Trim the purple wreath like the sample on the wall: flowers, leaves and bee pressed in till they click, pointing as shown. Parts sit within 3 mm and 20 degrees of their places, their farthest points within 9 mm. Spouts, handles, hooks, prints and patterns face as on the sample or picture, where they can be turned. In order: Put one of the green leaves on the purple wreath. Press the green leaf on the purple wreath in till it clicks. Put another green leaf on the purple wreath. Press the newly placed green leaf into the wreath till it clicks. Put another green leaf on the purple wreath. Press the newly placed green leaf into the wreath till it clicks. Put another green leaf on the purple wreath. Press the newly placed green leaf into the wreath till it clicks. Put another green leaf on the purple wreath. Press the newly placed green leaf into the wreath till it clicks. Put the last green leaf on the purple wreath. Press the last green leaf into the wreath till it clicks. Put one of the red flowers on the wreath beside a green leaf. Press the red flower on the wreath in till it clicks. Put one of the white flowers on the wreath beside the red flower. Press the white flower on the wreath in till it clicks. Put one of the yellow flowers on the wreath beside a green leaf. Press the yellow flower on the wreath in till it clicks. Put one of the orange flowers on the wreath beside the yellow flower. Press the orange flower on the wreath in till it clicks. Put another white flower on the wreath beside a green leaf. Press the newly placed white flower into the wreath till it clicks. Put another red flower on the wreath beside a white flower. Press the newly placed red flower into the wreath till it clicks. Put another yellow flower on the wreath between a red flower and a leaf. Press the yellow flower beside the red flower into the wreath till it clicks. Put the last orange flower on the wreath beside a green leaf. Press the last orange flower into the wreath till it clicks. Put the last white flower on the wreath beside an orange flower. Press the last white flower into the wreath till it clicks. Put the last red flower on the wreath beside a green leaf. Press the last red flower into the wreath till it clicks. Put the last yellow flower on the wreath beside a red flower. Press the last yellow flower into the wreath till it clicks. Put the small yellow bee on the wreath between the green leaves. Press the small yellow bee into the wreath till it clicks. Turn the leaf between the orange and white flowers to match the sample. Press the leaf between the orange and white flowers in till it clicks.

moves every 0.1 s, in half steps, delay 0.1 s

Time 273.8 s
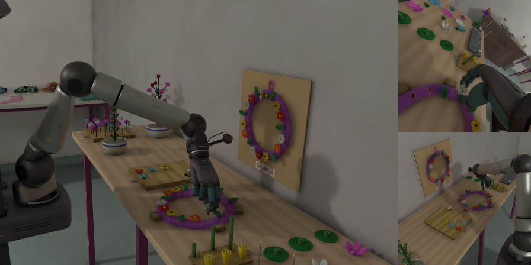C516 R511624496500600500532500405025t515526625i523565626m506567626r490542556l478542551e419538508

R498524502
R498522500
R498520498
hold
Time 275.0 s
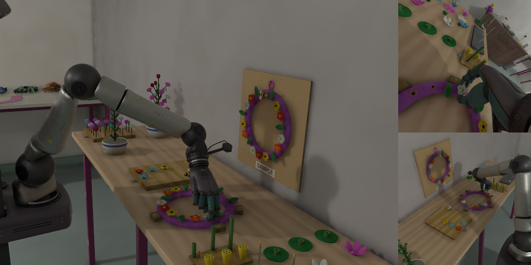C516 R511631496500600500532500405026t515525625i524566626m506567626r490543556l478542551e421540508

Rt500495500i500505500m500505500
R498494500t500495500i500507500m500506500r500499504l501498503
R498488500t500497500i500505500m500503500l501497505
R498480500r500499507l500499503e494496496
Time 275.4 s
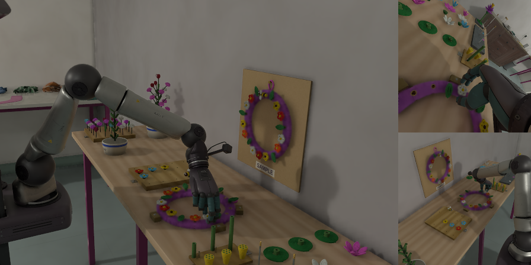C516 R511632496500600500532500405035t515521625i524571626m506572626r490542557l478542551e422540508

R500474498t500501500i500500499l500499505e492496494
R504476482i500499500r500500504e494500490
R509482464l501499504e498504486
R511494458r500500502
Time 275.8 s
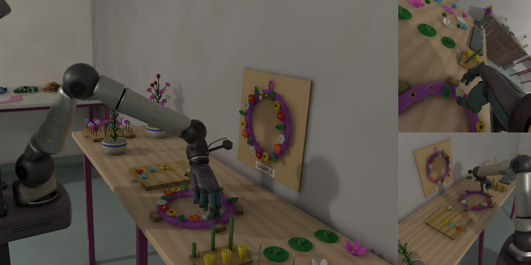C516 R512628495500600500532500405037t515521625i524573625m506573626r490541564l478539558e421539507

R509502466
R504512480
R500520490
R498526496
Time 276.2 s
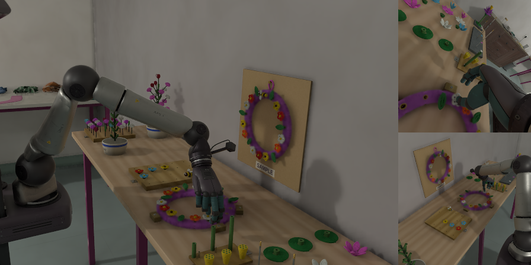C516 R513629490500600500532500405036t515521625i524572626m506573626r490540566l479539559e421540505

R496532498t500501499
R496532498
R496532498
hold
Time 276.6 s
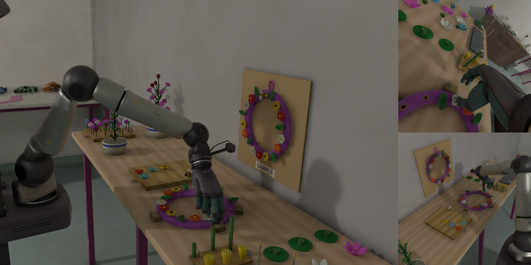C516 R513629490501600501532501405037t515520624i524572626m506573626r490540566l479539559e422541505

hold
R496510498t501502501
R496492498
R496478498
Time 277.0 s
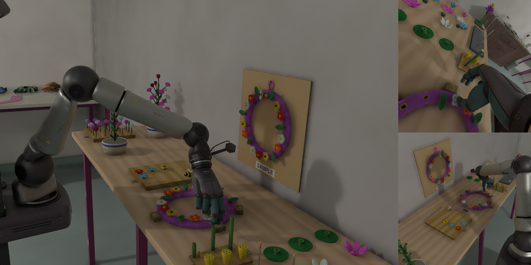C516 R513630490500600502532502405037t515520624i524572626m506573626r490540566l479539559e422541504

R496464502t500501501i500501500
R488456514496496498500
R477458530498494498500t499499500e468476509
R461468553498488500500e458470515
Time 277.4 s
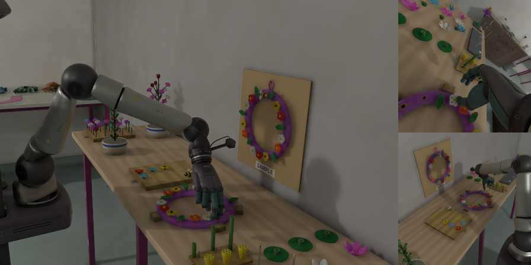C516 R512625490500600500533500406037t515521625i524573626m506573626r490540566l479539559e420539506

R447474571500484500500e448466521
R432482593500478500500e437460531
R424488605500476500500e431460537
R418494614500474500500e427462541
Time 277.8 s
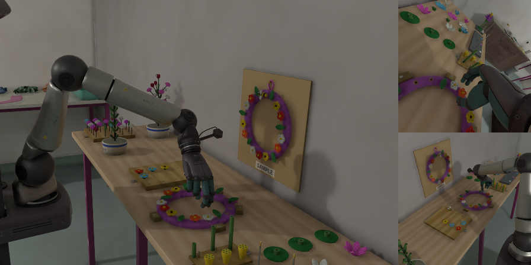C516 R506621500500600500539500408038t515521625i524573626m506573626r490540566l479539559e412534509

R416496616500472500500e429466543
R414498616500472500500e429470541
R414498618500472500500
R414500618500472502500
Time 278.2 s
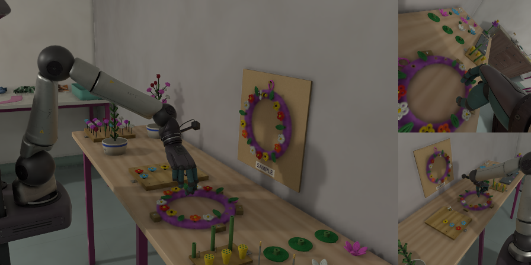C516 R492620520501600499554499416038t515521625i524573626m506573626r490540566l479539559e401529515

R414500616502472502500
R416500616502472502500
R416500616502472500500
R416500616500472500500
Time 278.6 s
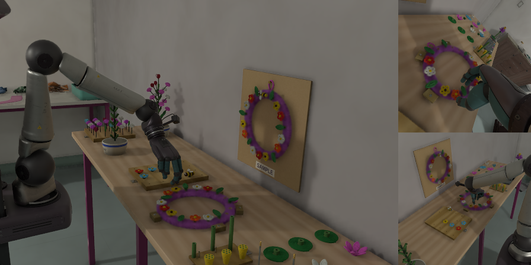C516 R479621539500600500566500425038t515520625i524573626m506573626r490540566l479539559e391525521

R416500618500472500500
R416500616500472502500
R416500616500472502500
R416504616502472502500
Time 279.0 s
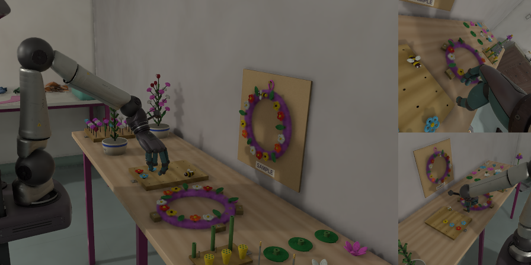C516 R467621555501600500576499435038t515520625i524573626m506573626r490540566l479539559e383524525

R416506614502472500500
R422508609502474500500
R428510597500476500500e532504501
R442512579500482500500
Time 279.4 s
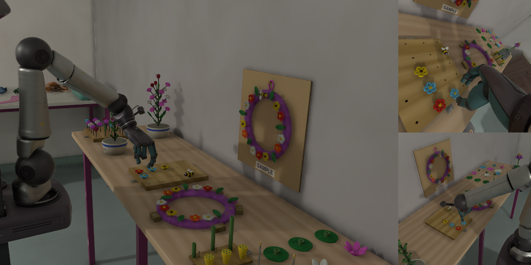C516 R454621573501600500585499447038t515520625i524573626m506573626r490540566l479539559e381524527

R457512559500486502500
R473510537
hold
R494502506502498500500
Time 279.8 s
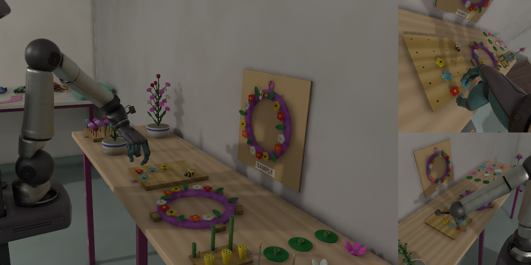C516 R446623585500600499589500455038t515520625i524573626m506573626r490540566l479539559e388525527

hold
hold
hold
hold
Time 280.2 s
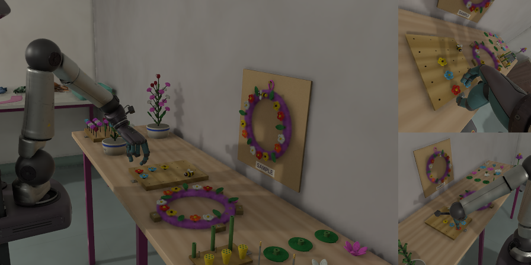C516 R445624585500600500589500455038t515520625i524573626m506573626r490540566l479539559e388525527

hold
R502500496
hold
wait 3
R506518496500498500500
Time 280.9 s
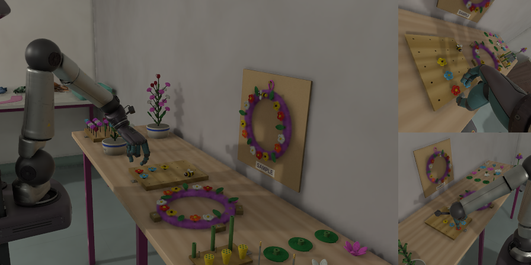C516 R446624585500600500589500455038t515520625i524573626m506573626r490540566l479539559e388525527

R510538496500496500500
R510552496500494500500
R508554498500494500500t500506500i500493500m500494500
R504540498500494500500
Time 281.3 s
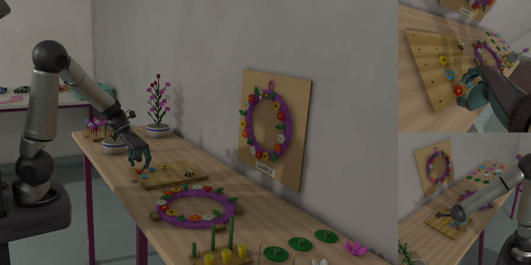C516 R447629585500600500590500457037t515521625i524573626m506573626r490540566l479539559e392526527

R502526498i500493500m500494500
Rt500505500i500493500m500494500
Rt500500499i500498500m500494500
Rt500502499i499497499m500498499
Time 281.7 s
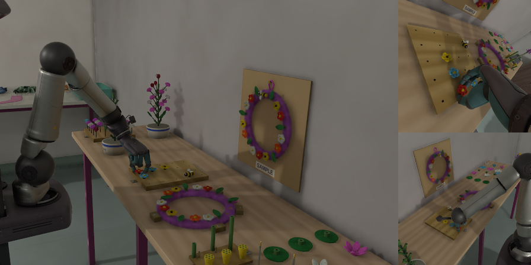C516 R448633585500600500591500459026t515525625i524566626m506566626r490540566l479539559e397527528

R498500498t501508498i499496498m500497498r500500499
Rt501514497i499494498m500496497r500500497l500500498
R498498498t502516496i499493498m500495497l501500497
R498490498t501515497r500500497
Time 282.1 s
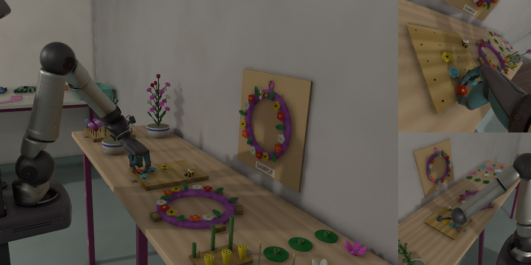C516 R448634585500600500591500459025t515525624i524565625m506565625r490541565l479539559e398527528

R500480498m500494498r500500497l501501497
R500466498
R502456496r499500497l500500498
R512448486500502500500r499500497l500500498
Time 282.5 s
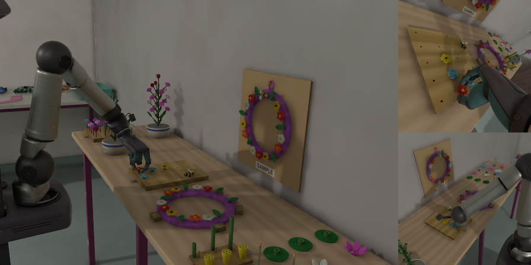C516 R448630585500600500591500459024t515526624i524565626m506565625r491540561l479540555e395526528

R527444473500504500500
R547448453500506500500
R563456433500510500500r500501498l500501498
R582468416500512500500
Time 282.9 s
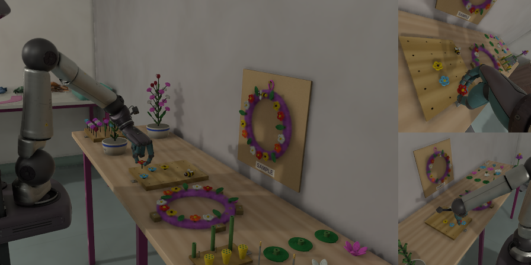C516 R452622580500600500590500457024t515526624i524565626m506565625r490540558l479540553e386525527

R594478404500514500500
R602486396500514498500
R606494392500514498500t502514497r500502499l500501499e534504481
R606496390500514498500e548506475
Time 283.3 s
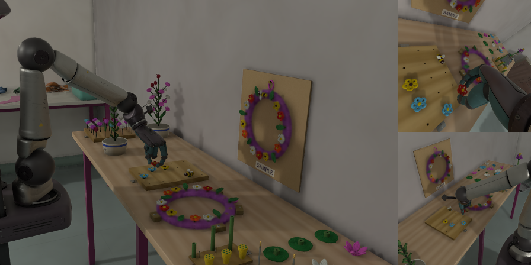C516 R467619566500600500587500450024t515526624i524565626m506565625r490541557l478541551e383524526

R606500390500514500500e559510469
R606498390500514500500e563514467
R606500392500514500500
R606500392500514498500
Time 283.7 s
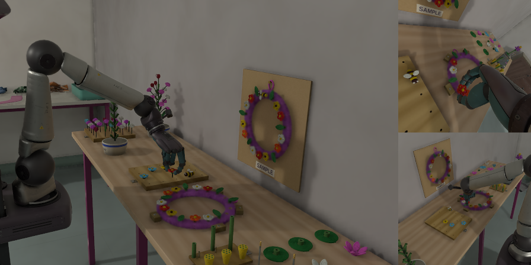C516 R481619551500600500583500445024t515526624i524565626m506565625r490543556l478542551e391525521

R606500390500514498500
R606500390500514498500
R606502390498514498500e575534457
R606506392498516498500e579540456
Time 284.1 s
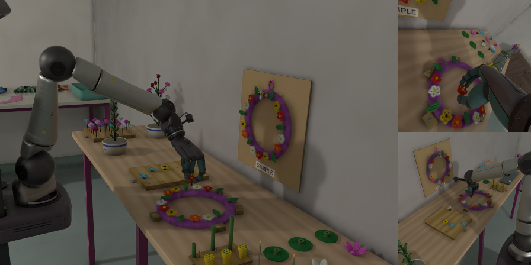C516 R500619532500600500578501438024t515526624i524565626m506565625r490543556l478542551e402529516

R604510394498516498500e581544456
R596514400500514500500
R586516410500512500500
R569520427500510498500
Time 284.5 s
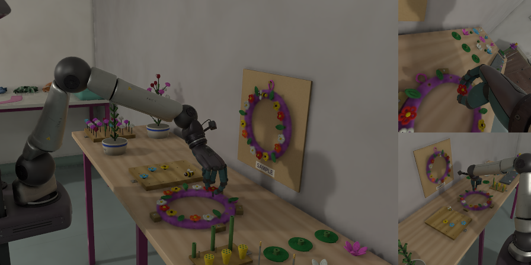C516 R517621516500600500573500432024t515526624i524565626m506565625r490543556l478542551e414535509

R553520443
R533514467500504498500
R516508482
hold
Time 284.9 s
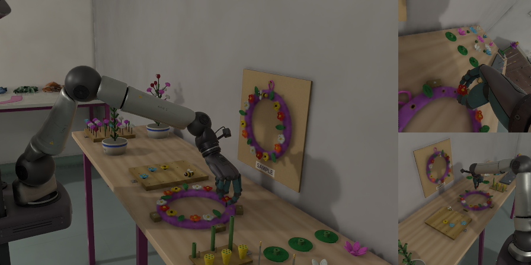C516 R525624507500600500571500429024t515526624i524565626m506565625r490543556l478542551e422541506

hold
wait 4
R496496502
hold
hold
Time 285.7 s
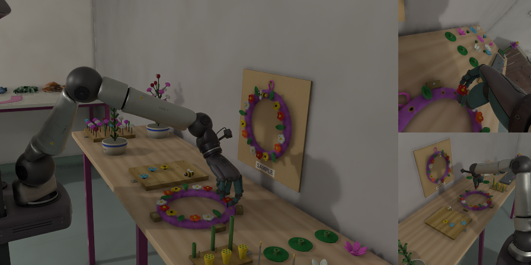C516 R526624507500600500570500429024t515526624i524565626m506565625r490543556l478542551e423541505

R498498502
hold
hold
R498508500
R498518500
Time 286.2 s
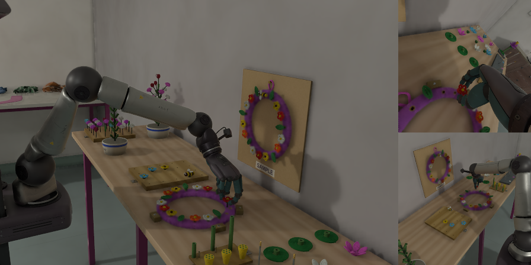C516 R526624507500600500570500429024t515526624i524565626m506565625r490543556l478542551e423541506

R498526500
R498526500
R498524500e508508494
R498518500e508508494
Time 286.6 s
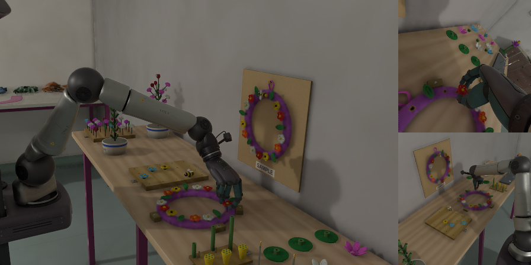C516 R526628507500600500570500429024t515526624i524565626m506565625r490543556l478542551e424542506

R498512500
hold
hold
hold
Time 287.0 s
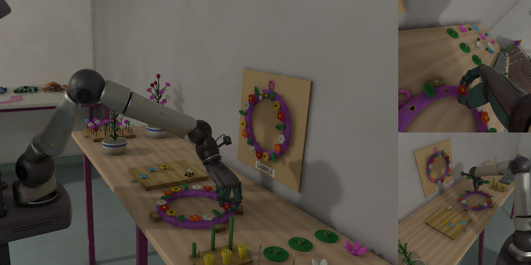C516 R526630508500600500570500429024t515526624i524565626m506565625r490543556l478542551e425543505

hold
R498504500
R498510500t501510498i499494499m500496499
R498512500t500503500i500498500m500499500
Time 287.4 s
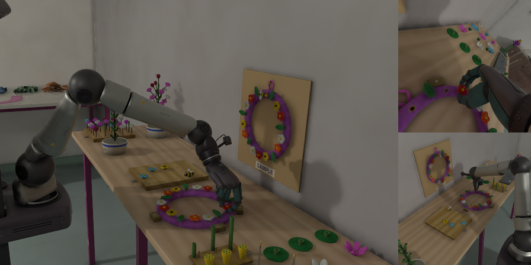C516 R526630507500600500570500429024t515526624i524565626m506565625r490543556l478542551e425543505

R498512500t500499500i500501500m500501500
Rt500497500i499503500m500503500
R498502500t500495500i499505500m500505500
R498494500t500495499i499507499m500506499r500498504l500499504
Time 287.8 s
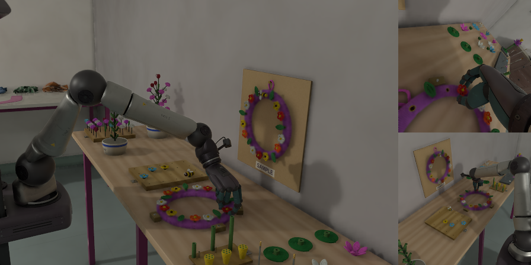C516 R526632507500600500570500429029t515524625i524567626m506568625r490543556l478542551e426543505

R498488500t500497500m500504500r500499504l500499503
R498478500t500499500i500502500r500498507l501498506
R500472498t500501500l500500503
R510474486r500500504l500500503
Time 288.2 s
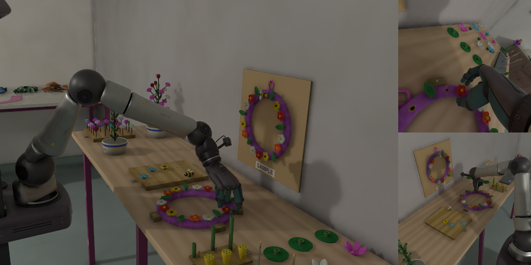C516 R526631507500600500570500429038t515520625i524573625m506573625r490541560l478540554e425543505

R523482474r500500502l500500502
R525494470r500500502
R523504474
R512512484r500500502l501500501
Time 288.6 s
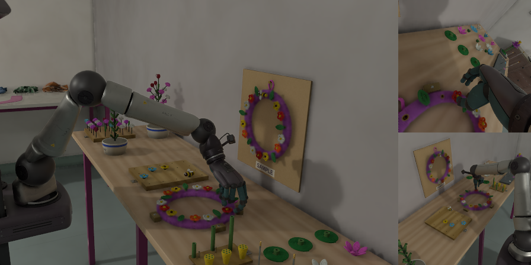C516 R529628504500600500570500429037t515521624i524572626m506573625r490541565l478540558e426544504

R504520492
R500528498e512512494
R498532498l500499501e512512494
R498532498e510512494
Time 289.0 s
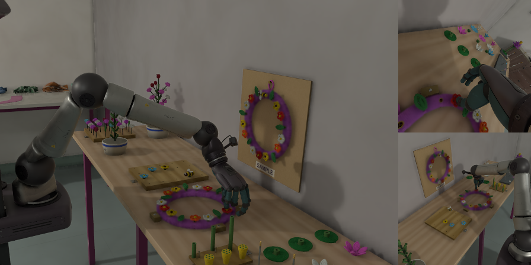C516 R530629503500600500571500429037t514520624i524572626m506573625r490541566l479540559e427545503

hold
Rt501502501
Rt502502501
hold
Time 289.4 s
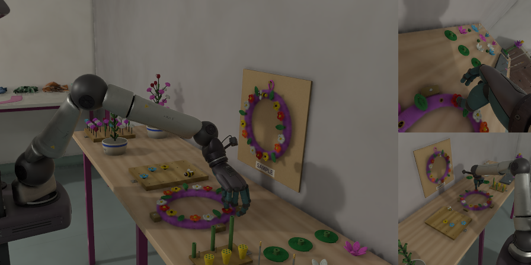C516 R530629503500600502571501429037t514520624i524572626m506573625r490541566l479539560e428546502

Rt502502501
R496528498
R498512498t503503501
R498494498
R498480498
R496466502t502501501i500501500m500501500
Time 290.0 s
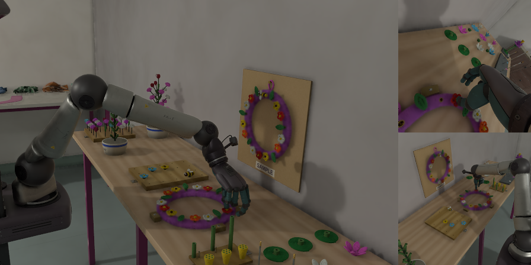C516 R530629503499600502571502429037t515521625i524572626m506573625r490541566l479539560e428546502

R488458516496496498500t501500500
R477458534498492498500t499498500
R461468557500486500500e464468511
R448474579500480500500e456464515
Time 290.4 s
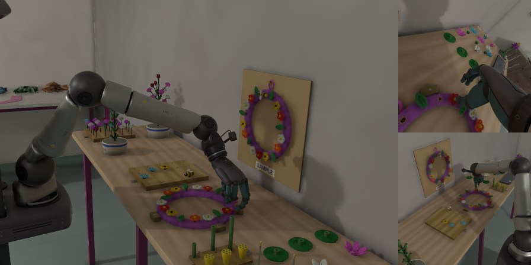C516 R529624504500600500572500430036t517522625i524573626m506573625r490541566l479539560e425544504

R434482599500474500500e448460521
R424488615500470500500e443458527
R418492624500468500500e443460531
R415496628500468500500e445464533
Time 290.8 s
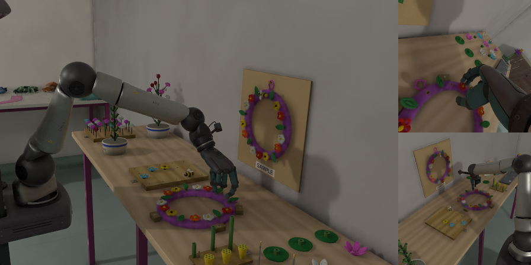C516 R520621518500600500580500439038t516521625i524573626m506573625r490541566l479539560e417538507

R415498628500466500500e449468533
R415500630500466500500e451472531
R415500628500466500500e455476531
R413500628500466500500e459480529
